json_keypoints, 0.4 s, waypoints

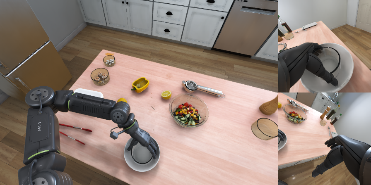R 347 36 1216, 0 0 -100, 100 0 0, 81, tips 13 -10 103, 18 89 104, 3 90 105, -11 90 102, -24 88 86. L 347 247 1005, -24 -35 -91, -76 64 -5, 81, tips 13 13 102, 19 -99 98, 4 -96 104, -10 -93 101, -23 -88 86. Camera 299 104 1651, 21 54 -81, 92 -39 -3
{"right": {"points": [346.8, 36.2, 1335.6, 296.2, 36.0, 1215.7, 396.8, 36.0, 1215.5], "thumb": [12.5, -10.3, 103.3], "index": [17.8, 89.0, 104.3], "middle": [3.3, 89.6, 105.3], "ring": [-10.6, 89.9, 102.2], "little": [-23.7, 87.8, 85.8]}, "left": {"points": [375.7, 289.0, 1113.7, 308.6, 279.3, 1002.7, 385.5, 214.7, 1007.4], "thumb": [13.3, 13.4, 102.3], "index": [19.3, -99.2, 98.2], "middle": [4.1, -95.9, 103.6], "ring": [-9.8, -92.6, 100.9], "little": [-23.3, -87.6, 85.9]}}

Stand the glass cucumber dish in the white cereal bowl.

{"right": {"points": [346.6, 36.2, 1335.7, 296.2, 36.1, 1215.8, 396.8, 36.1, 1215.7]}, "left": {"points": [380.4, 283.9, 1160.6, 313.3, 274.2, 1049.5, 390.2, 209.5, 1054.2], "thumb": [12.5, 24.8, 95.0], "index": [17.5, -107.0, 92.0], "middle": [3.4, -102.5, 97.6], "ring": [-9.9, -102.2, 95.0], "little": [-23.8, -97.9, 78.2]}}
